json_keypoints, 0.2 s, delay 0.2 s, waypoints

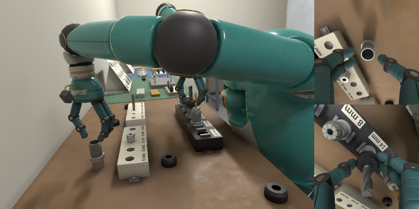R 276 -81 964, 2 -2 -100, -73 68 -3, 36, tips 0 -27 146, 12 26 147, -12 27 147. L 584 138 962, -1 1 -100, 91 -41 -1, 41, tips 0 29 146, 12 -29 147, -12 -28 147. Base. Camera 445 675 1175, -6 -96 -27, -99 8 -7
{"right": {"points": [273.5, -79.1, 1083.5, 296.2, -100.5, 964.3, 255.3, -62.0, 962.8], "thumb": [0.0, -26.8, 145.8], "index": [11.5, 25.7, 146.7], "middle": [-11.5, 27.1, 146.7]}, "left": {"points": [585.3, 137.6, 1082.2, 611.8, 126.0, 961.8, 556.4, 150.7, 962.6], "thumb": [0.0, 29.4, 145.6], "index": [11.5, -28.8, 146.5], "middle": [-11.5, -28.1, 146.5]}, "base": [0.0, 0.0, 0.000]}

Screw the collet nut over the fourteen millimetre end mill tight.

{"right": {"points": [274.0, -79.8, 1083.5, 300.6, -104.7, 964.4, 252.1, -59.2, 962.7], "thumb": [0.0, -32.8, 145.8], "index": [11.5, 30.1, 146.7], "middle": [-11.5, 31.5, 146.7]}, "left": {"points": [586.0, 137.0, 1082.4, 611.8, 126.2, 961.9, 556.2, 150.0, 963.0], "thumb": [0.0, 29.2, 145.5], "index": [11.5, -29.3, 146.5], "middle": [-11.5, -27.3, 146.6]}, "base": [0.0, 0.1, 0.000]}
